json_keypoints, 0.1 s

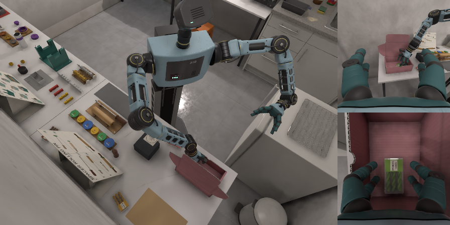R 510 2 59, 35 25 -90, 58 -81 0, 67, tips 19 -41 131, 19 41 131, -19 41 131, -19 -41 131. L 452 349 338, 40 -91 -7, -91 -40 5, 112, tips 19 66 131, 19 -66 131, -19 -66 131, -19 66 131. Base. Camera 817 -349 1253, -50 21 -84, 29 96 7
{"right": {"points": [467.8, -27.4, 167.9, 484.7, 37.5, 59.4, 534.9, -33.0, 59.5], "thumb": [18.6, -41.4, 131.0], "index": [18.6, 41.3, 131.2], "middle": [-18.6, 41.0, 131.0], "ring": [-18.6, -41.1, 131.0]}, "left": {"points": [404.3, 458.8, 346.9, 392.2, 322.5, 341.7, 512.4, 375.7, 334.8], "thumb": [18.6, 66.1, 131.0], "index": [18.6, -66.2, 131.0], "middle": [-18.6, -66.2, 131.0], "ring": [-18.6, 66.2, 131.0]}, "base": [0.0, 0.0, 0.000]}

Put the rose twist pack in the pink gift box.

{"right": {"points": [465.6, -28.3, 224.5, 481.9, 36.8, 115.8, 532.6, -34.5, 115.9], "thumb": [18.6, -42.1, 130.9], "index": [18.6, 42.0, 131.2], "middle": [-18.6, 41.3, 131.0], "ring": [-18.6, -41.5, 131.0]}, "left": {"points": [404.3, 458.7, 347.1, 392.2, 322.4, 341.6, 512.4, 375.7, 334.9]}, "base": [0.0, 0.1, 0.000]}
